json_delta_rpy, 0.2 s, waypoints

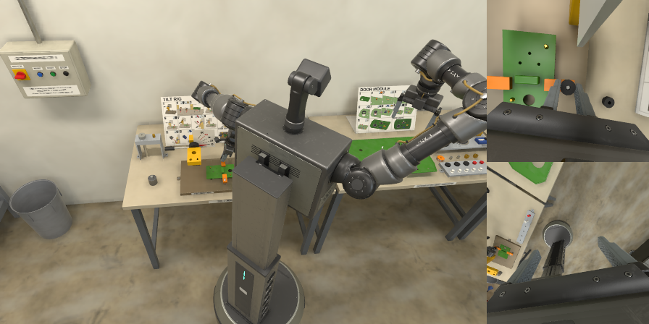R 409 -285 651, 0 0 -100, 0 -100 0, 110. L 258 506 71, -20 28 -94, 80 59 1, 27. Base. Camera -694 -361 1341, 56 42 -71, 63 -78 3

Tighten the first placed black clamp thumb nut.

{"right": {"position": {"x": 0.3, "y": 0.4, "z": 0.4}}, "left": {"position": {"x": -0.9, "y": -0.5, "z": -0.1}, "rotation": {"roll": -0.5, "pitch": 0.3, "yaw": -33.1}, "grip": 0.33}}
